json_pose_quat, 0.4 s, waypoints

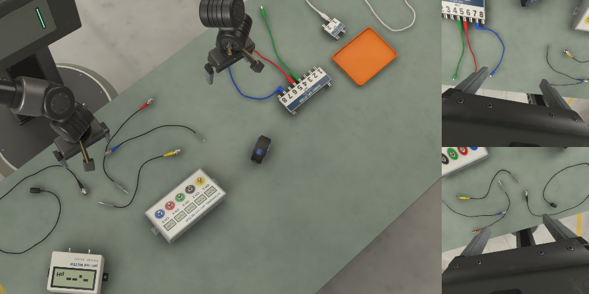R 457 -5 209, 0 0 -100, 0 -100 0, 110. L 467 427 206, 0 0 -100, 0 -100 0, 110. Camera 1001 -91 1748, -22 23 -95, 57 82 6
{"right": {"position": [0.457, -0.005, 0.209], "rotation": [0.000, 1.000, 0.000, 0.000], "gripper": 0.110}, "left": {"position": [0.467, 0.427, 0.206], "rotation": [0.000, 1.000, 0.001, 0.000], "gripper": 0.110}}

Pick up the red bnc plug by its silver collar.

{"right": {"position": [0.446, -0.003, 0.209], "rotation": [-0.027, 0.997, -0.068, 0.005], "gripper": 0.070}, "left": {"position": [0.455, 0.409, 0.190], "rotation": [0.015, 0.997, -0.077, 0.003], "gripper": 0.070}}
